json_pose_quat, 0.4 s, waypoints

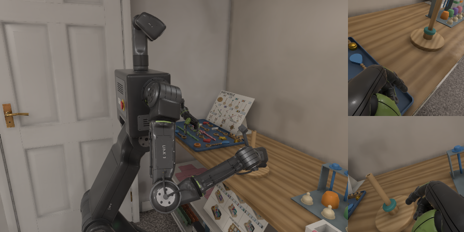R 397 -254 971, 19 85 -49, 98 -19 4, 47, tips 15 4 125, 16 89 126, 6 43 74, -10 40 66, -21 39 60. L 384 231 906, -40 -52 -75, -86 49 12, 33, tips 15 -14 124, 15 -80 126, 6 -43 74, -10 -40 66, -21 -39 60. Base. Camera -236 -947 1383, 38 89 -27, 92 -39 0
{"right": {"position": [0.397, -0.254, 0.971], "rotation": [0.306, -0.661, -0.556, -0.399], "gripper": 0.047, "thumb": [0.015, 0.004, 0.125], "index": [0.016, 0.089, 0.126], "middle": [0.006, 0.043, 0.074], "ring": [-0.010, 0.040, 0.066], "little": [-0.021, 0.039, 0.060]}, "left": {"position": [0.384, 0.231, 0.906], "rotation": [0.329, 0.490, -0.797, 0.126], "gripper": 0.033, "thumb": [0.015, -0.014, 0.124], "index": [0.015, -0.080, 0.126], "middle": [0.006, -0.043, 0.074], "ring": [-0.010, -0.040, 0.066], "little": [-0.021, -0.039, 0.060]}, "base": [0.000, 0.000, 0.000]}

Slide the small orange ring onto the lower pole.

{"right": {"position": [0.398, -0.254, 0.971], "rotation": [0.306, -0.661, -0.556, -0.400], "thumb": [0.016, 0.004, 0.125], "index": [0.015, 0.089, 0.126], "ring": [-0.010, 0.040, 0.065]}, "left": {"position": [0.439, 0.255, 0.859], "rotation": [0.267, 0.446, -0.843, 0.137], "gripper": 0.036, "thumb": [0.015, -0.012, 0.125], "index": [0.015, -0.083, 0.126], "middle": [0.006, -0.043, 0.075], "ring": [-0.010, -0.040, 0.067]}, "base": [0.000, 0.000, -0.001]}
